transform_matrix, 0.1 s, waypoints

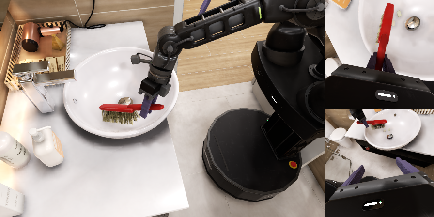R 358 -237 1017, 54 41 -74, 55 -83 -6, 110. L 667 49 904, 31 18 -93, -63 -70 -34, 22. Camera 708 469 1535, -13 -55 -82, -98 20 2
right matrix: 0.639 0.551 0.536 0.358 0.375 -0.832 0.409 -0.237 0.672 -0.060 -0.739 1.017; gripper: 0.110
left matrix: 0.714 -0.628 0.311 0.667 -0.692 -0.699 0.178 0.049 0.106 -0.342 -0.934 0.904; gripper: 0.022

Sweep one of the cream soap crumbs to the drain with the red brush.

right matrix: 0.638 0.551 0.537 0.358 0.376 -0.832 0.408 -0.236 0.672 -0.058 -0.738 1.017
left matrix: 0.722 -0.616 0.315 0.667 -0.682 -0.710 0.174 0.050 0.117 -0.341 -0.933 0.890; gripper: 0.000
